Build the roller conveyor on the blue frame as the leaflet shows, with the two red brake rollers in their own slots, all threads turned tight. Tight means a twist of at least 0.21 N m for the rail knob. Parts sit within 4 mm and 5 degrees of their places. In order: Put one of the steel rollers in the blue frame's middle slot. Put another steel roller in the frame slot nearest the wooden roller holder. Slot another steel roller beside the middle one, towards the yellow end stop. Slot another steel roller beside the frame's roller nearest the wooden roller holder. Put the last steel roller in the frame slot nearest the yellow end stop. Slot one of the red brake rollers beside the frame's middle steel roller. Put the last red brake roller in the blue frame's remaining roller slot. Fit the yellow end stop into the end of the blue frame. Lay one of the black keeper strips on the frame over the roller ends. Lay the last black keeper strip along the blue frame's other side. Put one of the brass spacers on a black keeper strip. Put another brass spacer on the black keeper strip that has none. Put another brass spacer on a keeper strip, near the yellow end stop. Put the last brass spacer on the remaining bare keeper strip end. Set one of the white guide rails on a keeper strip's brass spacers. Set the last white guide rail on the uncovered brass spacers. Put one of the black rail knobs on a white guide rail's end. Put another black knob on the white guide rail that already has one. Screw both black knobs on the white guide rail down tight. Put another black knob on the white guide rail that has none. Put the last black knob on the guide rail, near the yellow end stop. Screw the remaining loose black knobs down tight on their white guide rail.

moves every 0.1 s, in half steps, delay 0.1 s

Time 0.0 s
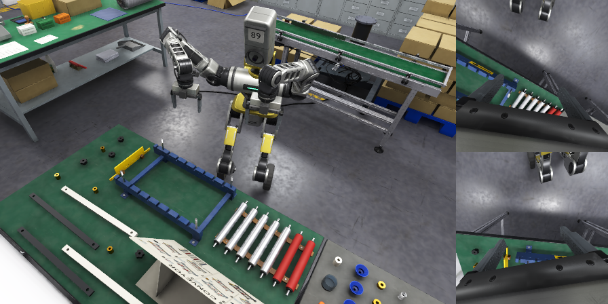C545 R460705519500600500598500478110e434651587 L541680466500600500598500478110e586648518

hold
R500494500 L500494500
R500480500e500482500 L500480500e500482500
R500464500e500464500 L500464500e500464500
R500452500e500454500 L500452500e498456500
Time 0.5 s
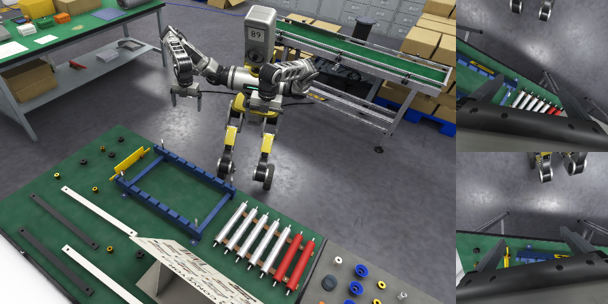C545 R460702519500600500598500478110e435650587 L541677466500600500598500478110e586647518

R500450500e502454500 L500450500e494458501
R500452500e502456500 L500454500e496458499
R500462500e500460500 L500462500e502458500
R500476500e496466499 L500476500e508462500
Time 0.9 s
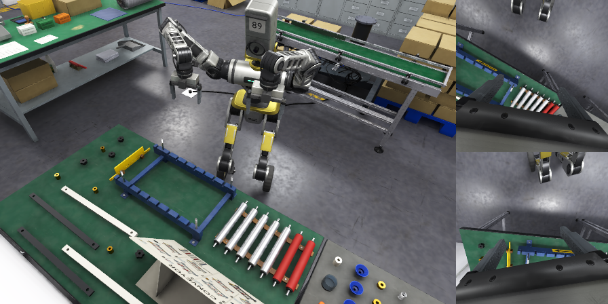C545 R460691519500600500598500478110e435640587 L541667466500600500598500478110e585637518

hold
hold
R500502500
hold
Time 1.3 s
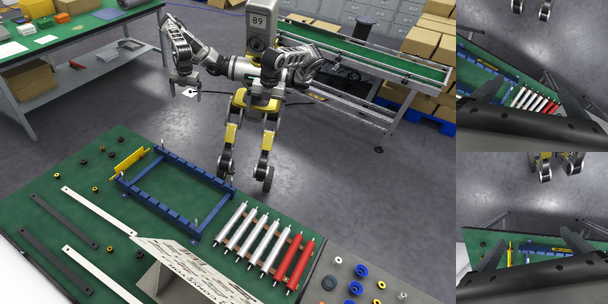C545 R460690519500600500598500478110e434636586 L541665466500600500598500479110e586632518

hold
hold
R497498497498500502500
R491498494493500503500
R486496491491502504500
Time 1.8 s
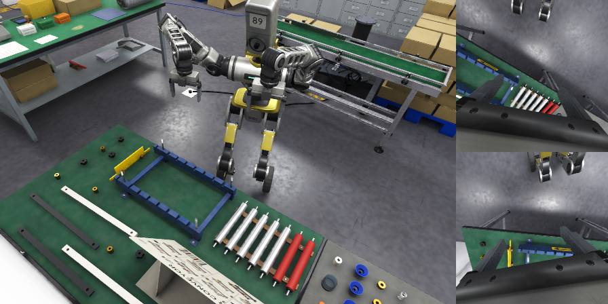C545 R459689518499600498598500478110e434636587 L541665466500600500598500478110e586632518

R478494487487502505500e498500516
R471492483482502506500e497500522
R464490479477502509500e496504526
R458486476473502510500e493506529
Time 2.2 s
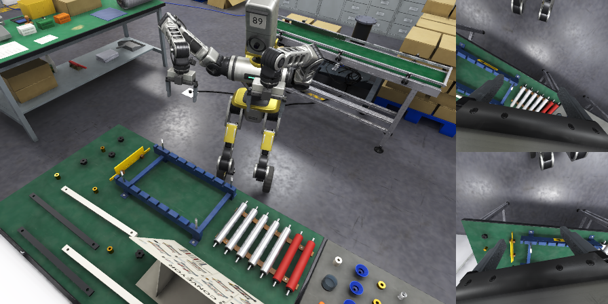C545 R453688515494599485597502476110e433637591 L541665466500600500598500478110e586632518

R455480473471500512500e492508533
R449476472466500515500e494510538
R445470471463500516500e493514541
R443464471461498518500e491518541
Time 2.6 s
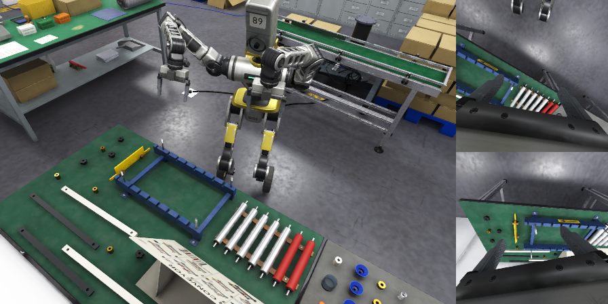C545 R442683509484591462597506475110e432639599 L541665466500600500598500478110e586632518

R441456470459496519500e490522543
R443450471456494523500e490526545
R447444474455492525500e488530544
R452438477453488526500e488532544
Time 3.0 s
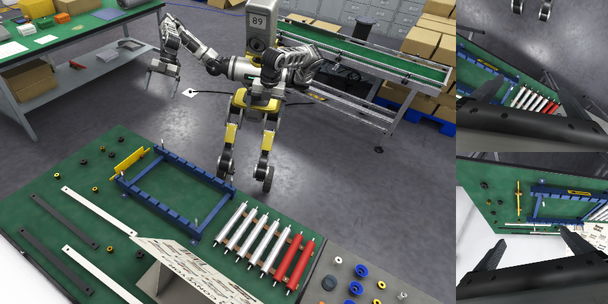C545 R430672503473571435596514476110e430645608 L541665466500600500598500478110e586633518

R460432479453486528500e488536542
R471428483452484532500e487542538
R485424486451480534500e486548534
R498422489453476536500e485550529
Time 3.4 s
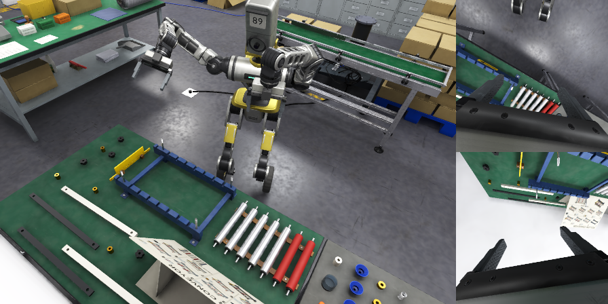C545 R423657499471537412594529481110e427654617 L541665466500600500598500478110e586632518

R512420494452474538500e485552523
R525422499451472542500e485554519
R536424504451470544500e484558509
R542432505453470547500e482558498
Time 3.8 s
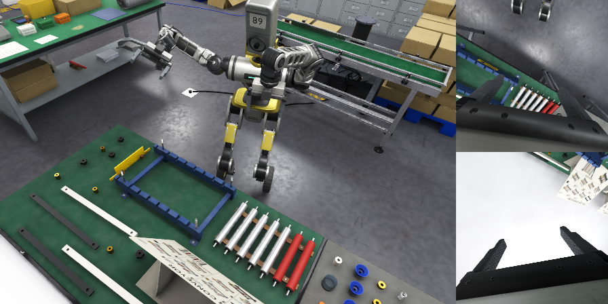C545 R428640499485496401585551485110e424665621 L541665466500600500598500478110e586632518

R546444506454468547500e481556492
R546462506458468548500e483552484
R544482504465468547500
R549502499471466547500
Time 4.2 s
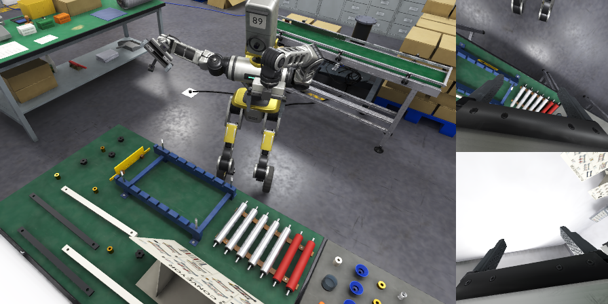C545 R438632500515467407566574485110e420676618 L541665466500600500598500478110e586633518

R559516495477462546500
R572532492481460547500e482530453
R580546491487460548500e485528447
R586554493490460551500e487520442
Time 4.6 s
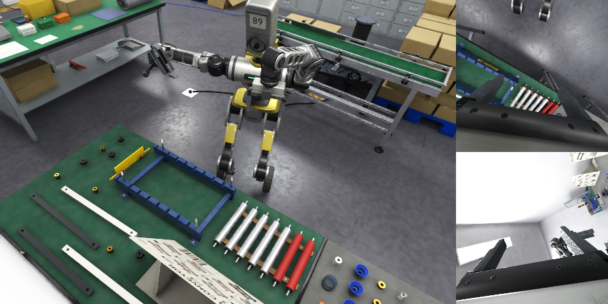C545 R450637499548465420544589488110e417682611 L541665466500600500598500479110e586633518

R585566495496460554500e489514438
R583578496500460555500e493498441 Le504494499
R572588498505462559500e496484446 Le502502498
R569602501507460569500e501474441
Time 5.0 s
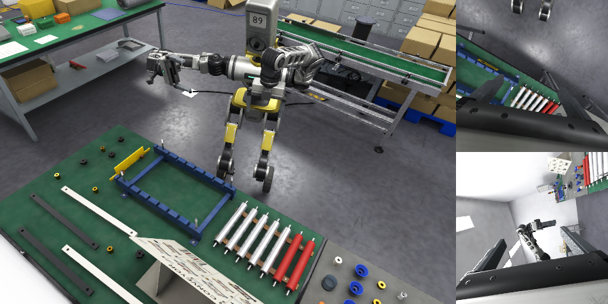C545 R466650497576486437513599493110e415685599 L540665466500600500598500478110e586632518

R557618503511460576500e503464439
R530608505515468571500e505462450
R504596509516476565500e507464461
R486588509518482564500e508464463
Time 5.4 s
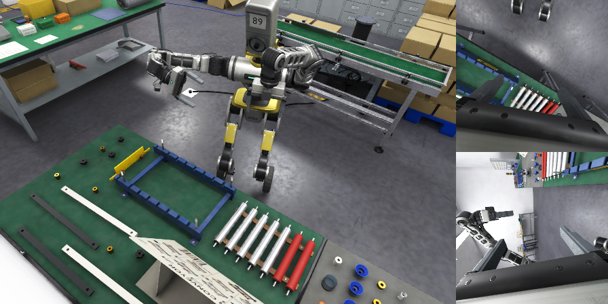C545 R476672498585534460462593499110e415679588 L541665466500600500598500478110e586633517

R467578509518486564500e511458470
R454566512519488562500e512456474
R441552515520492558500e513458480
R435540516520496556500e514456485
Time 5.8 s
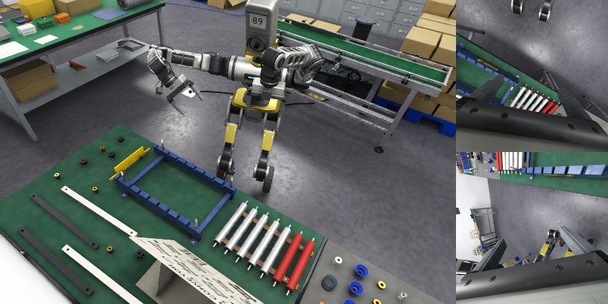C545 R468688501563573476425566504110e417670582 L541665466500600500598500478110e586633518

R431528517519500551500e515456489
R431516517518504547500e514460491
R430506519517506543500e514466493
R436498518516506538500e513468495
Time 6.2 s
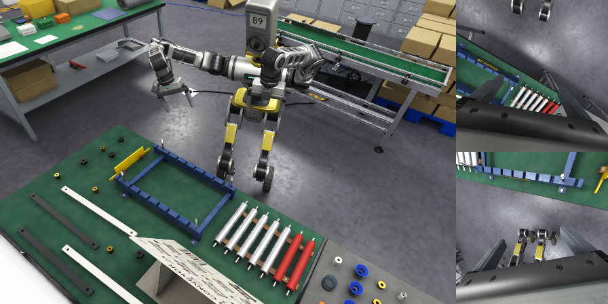C545 R453694504532594488407534513110e420661580 L541665466500600500598500478110e586632517

R442492520515506534500e513470497
R451490518512506529500e512474501
R460490515509506525500e510480500
R468490513508506518500e506486499
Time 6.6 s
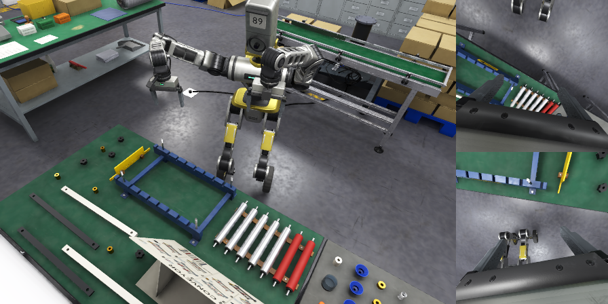C545 R440692509507600497402507520110e423654579 L541665466500600500598500479110e586633518

R477492509505504513500e504488499
R486494507502502509500
R495498503
R498500500502500500500 L500500500
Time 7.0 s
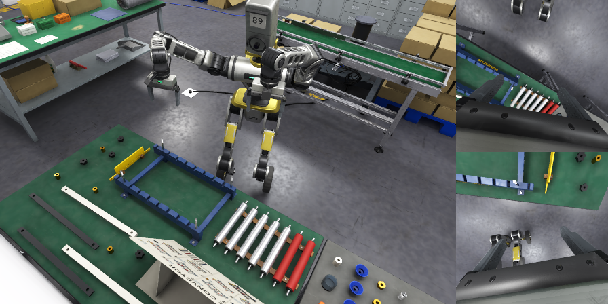C545 R437690511500600499402500522110e424653580 L541665466500600500598500478110e586632517

hold
R500500500
hold
B506500508
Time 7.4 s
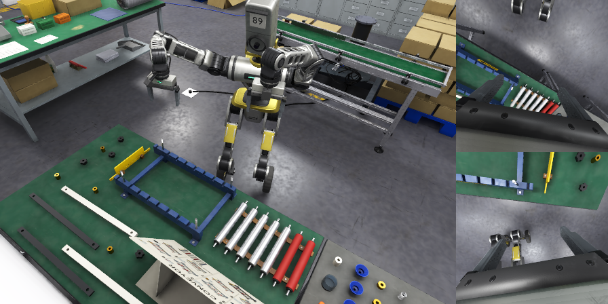C545 R437690510500600500402500522110e424653579 L541665466500600500598500478110e586632517

B519500524
B534501542
R502504492 L504504493 B544502555
R503502495 B548503560
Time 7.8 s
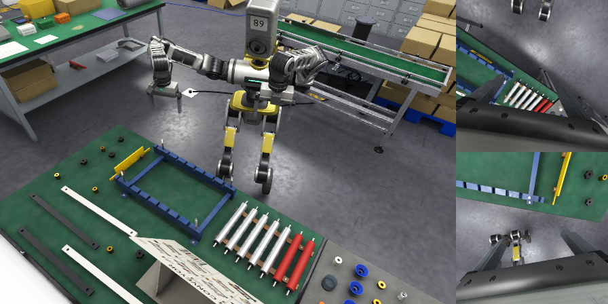C545 R444691487500600500401500511110e424653554 L552665454500600500599500489110e592632510

B545503556
B536502545
B522501528
R497498505 L497498505 B509500509
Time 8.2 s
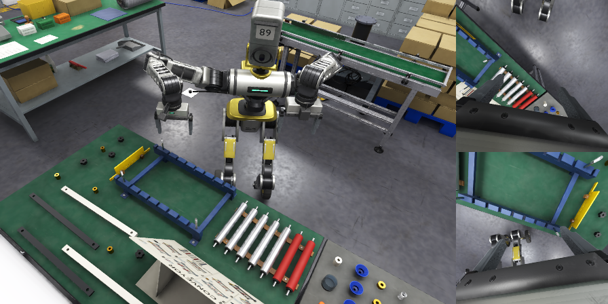C545 R458691457500600501400500498110e428653521 L569665440500600500600500503110e601632501

L495498505 B508500492
B519499479
L499502496 B534499468
R499504496 L499504494 B546498459
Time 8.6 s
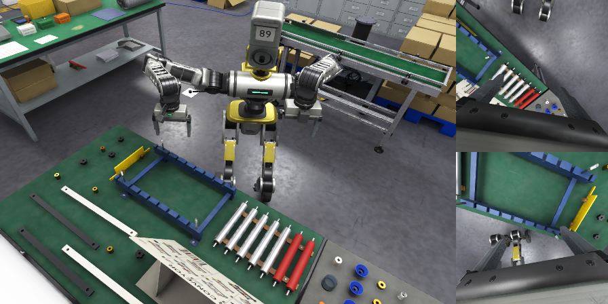C545 R452690455500600500400500503110e426653520 L562665432500600500600500498110e597632491

R498502500 B554498451
R498500502 B561497445
B564497441
L498502498 B565496440
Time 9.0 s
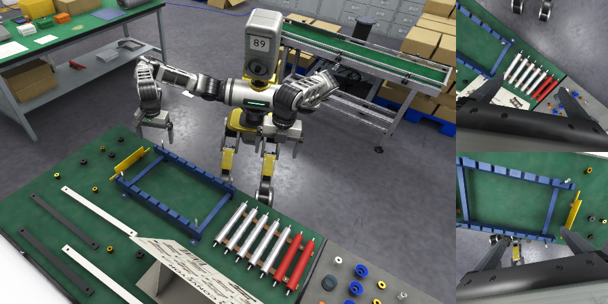C545 R434690446500600500402500519110e419653515 L539665405500600500598500482110e583632458

L498500500 B563496442
R498500502 B559497446
B552498452
B543498460
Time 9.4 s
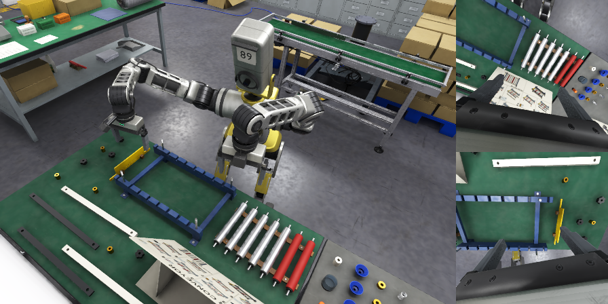C545 R414691440500600500406500534110e411653510 L512665382500600500594500466110e563632428

R502498500 L502498502 B532499470
B519500482
hold
R504498501 L505498503
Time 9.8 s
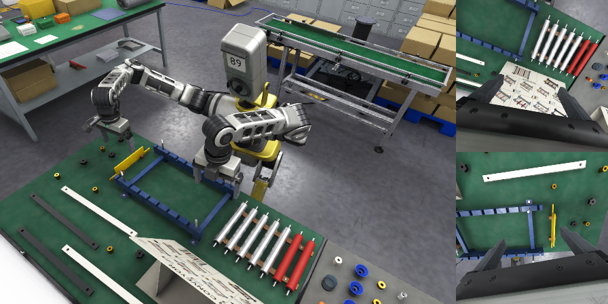C545 R407691439500600500408500540110e408653509 L500665375500600500592500460110e555632417

hold
L500500498
hold
hold
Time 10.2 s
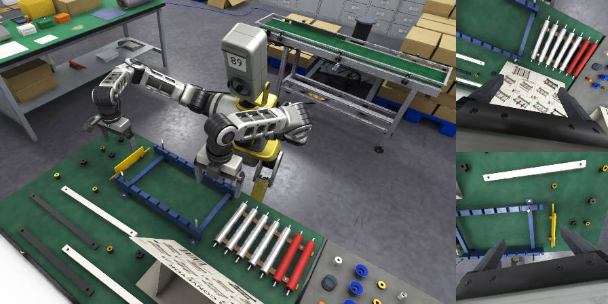C545 R408691439500600500408500540110e408653509 L501665376500600500592500461110e556632418

hold
L522536493500470500460e540500486
L546572486500438500460e578502473
L559590483500412500460e590512467
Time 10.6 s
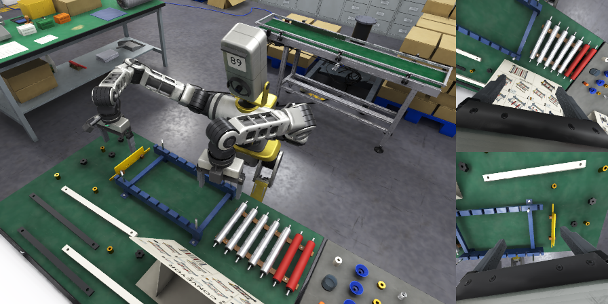C545 R408691439500600500408500540110e408653509 L506673374500600500598500481071e564632415

L555590486500396500468e582524465
L547588490500388500500e572532465
L543582491500386500500e560532472
L541578491500386502500e553534475
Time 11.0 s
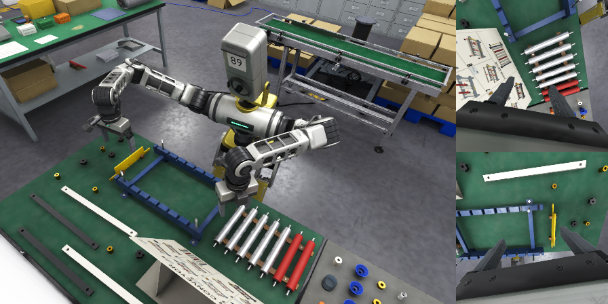C545 R408690439500600500408500540110e408653509 L517691371500600500582500557070e579638407

L539578492500386500500e548534480
L539576492500388500500e543534481
L539576492500388500500e543540481
L541578491500386500500e543544481
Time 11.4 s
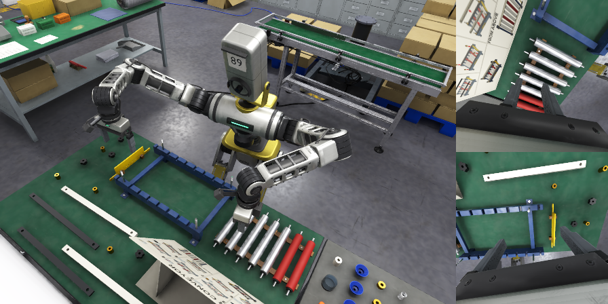C545 R408690439500600500408500540110e408653509 L525708370500600500513500599039e589646403

L543582489500386500500e540544485
L548590488500386500500e544552485
L550594487500390500500e544560485
L544590487500410500500e535550490
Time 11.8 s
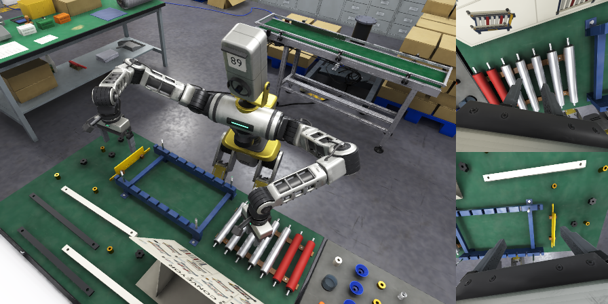C545 R408691439500600500408500540110e408653509 L535727367500600500436500576039e598657399

L533576491500434500500e526544492
L517544496500464500500e516532493
hold
L500500500
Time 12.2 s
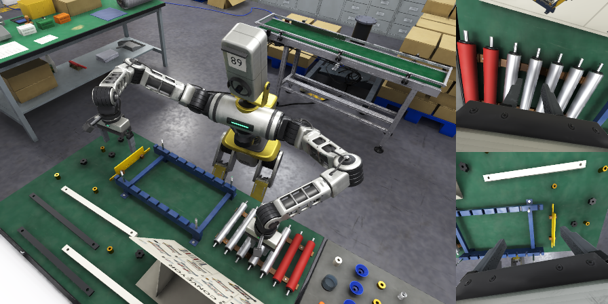C545 R408690439500600500408500540110e408653509 L539737366500600500415500553039e601664398

hold
L502504500
L504520509
L508540518
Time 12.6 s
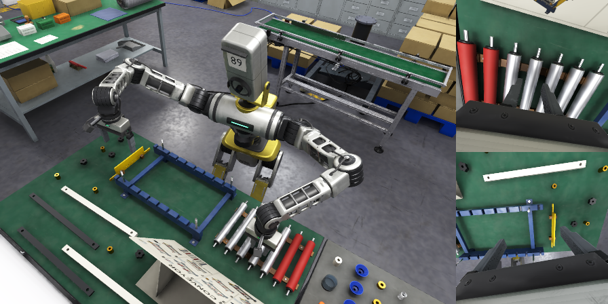C545 R408690439500600500408500540110e408653509 L540738366500600500415500553039e601664398

L507556514
L503558505
L500540502e501526494
L500516500e505522497
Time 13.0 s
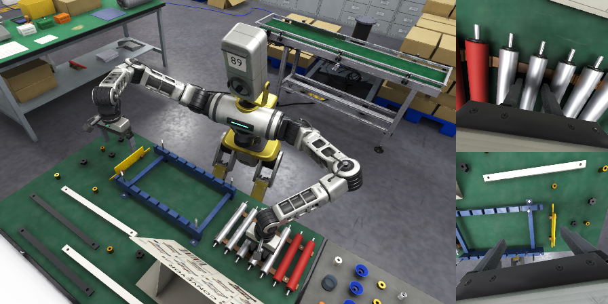C545 R408691439500600500408500540110e408653509 L541750368500600500415500553039e602670397

Le504512499
hold
hold
L500502500500498500461
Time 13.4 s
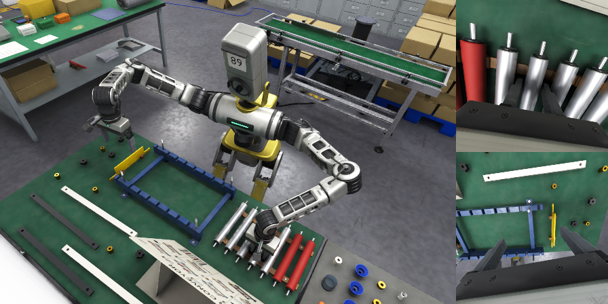C545 R408690439500600500408500540110e408653509 L541750368500600500415500553039e603671397

hold
hold
hold
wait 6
L497462503
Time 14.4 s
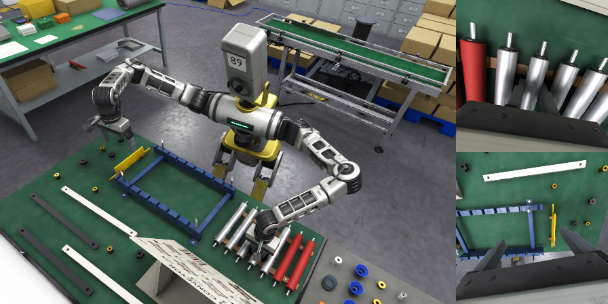C545 R408690439500600500408500540110e408653509 L541750368500600500415500553029e603671397

L492422508
L468398522
L443402536
L422414548
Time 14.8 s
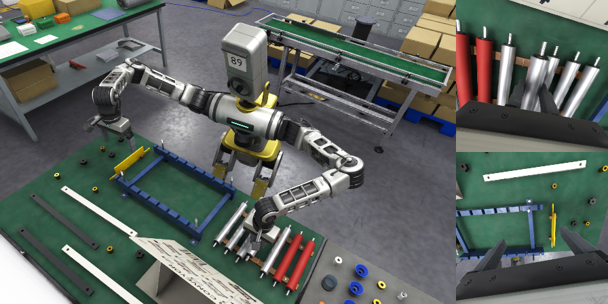C545 R408690439500600500408500540110e408653509 L536735372500600500415500553029e603666398

L411426556e435452498
L407436559e424454499
L403444558500502500500e418462502
L397454559e409470504
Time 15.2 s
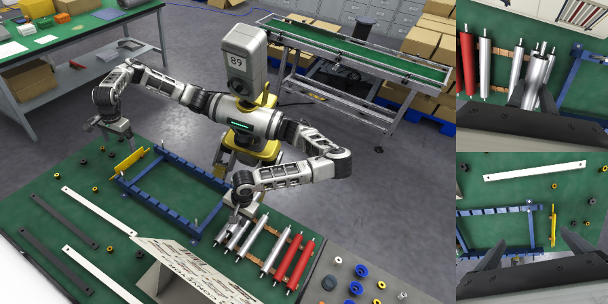C545 R408691439500600500408500540110e408653509 L515718385500600499415500553029e585654398

L393460558e402474509
L391468557e398480514
L391476557e395486519
L390488559e394496525
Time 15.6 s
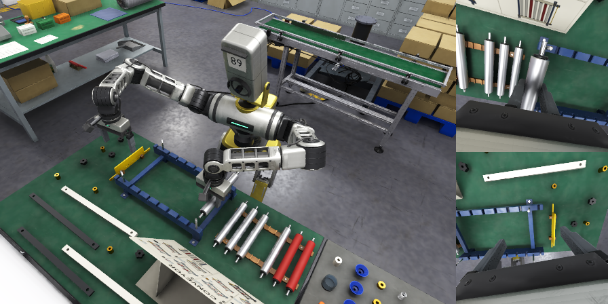C545 R408690439500600500408500540110e408653509 L492711398500600500415500553029e563650401

L390500559e392504531
L394518562e396516534
L398532563e399524539
L404550562
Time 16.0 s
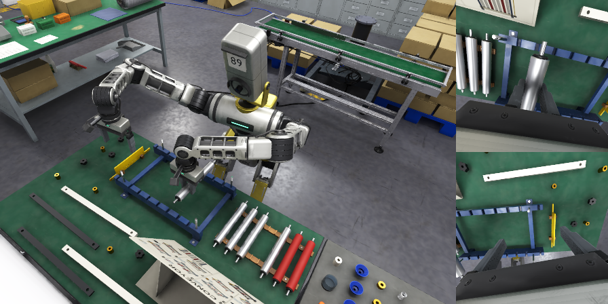C545 R408690439500600500408500540110e408653509 L469714411500600500415500553029e540653409

L413562558
L437568543
L462564524
L482540508
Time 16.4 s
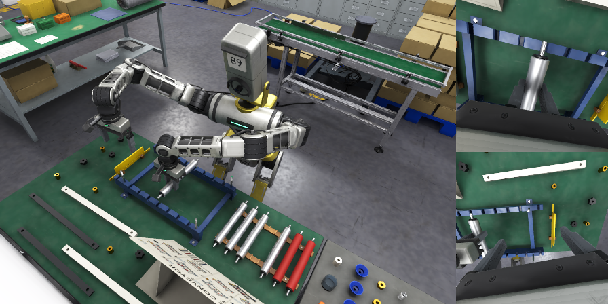C545 R408690439500600500408500540110e408653509 L455728421500600500415500553029e526662416

hold
L500500498
hold
hold
